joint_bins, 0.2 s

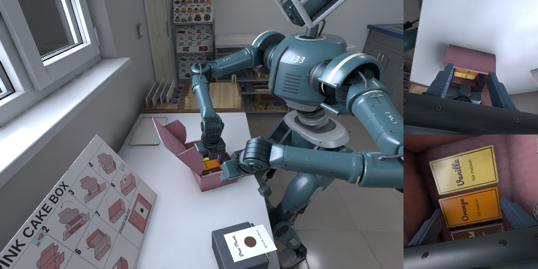R joints 81 5 -105 83 -100 85 -10, 424 2 22, 0 -21 -98, -100 -1 0, 94. L joints 69 67 -78 110 -72 64 -56, 415 202 128, 0 -58 -82, 100 0 0, 57. Torso joints 343. Base. Camera 675 696 641, -26 -80 -54, -94 34 -4

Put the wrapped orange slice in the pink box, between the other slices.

128 127 127 128 127 129 129 253 128 128 128 128 128 128 128 132 128 128 128 128
